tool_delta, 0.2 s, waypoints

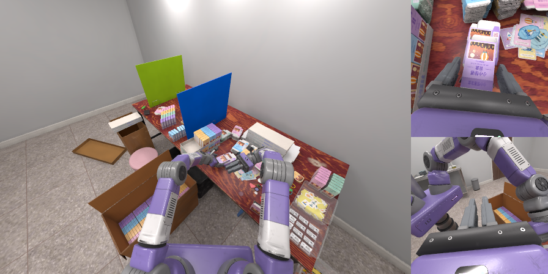R 124 634 402, -91 11 -39, -40 0 92, 14. L 98 833 605, 59 69 41, 48 11 -87, 79. Camera 895, 0 70 72, 100 0 0

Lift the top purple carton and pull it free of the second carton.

R500500500 L505500509492499491500
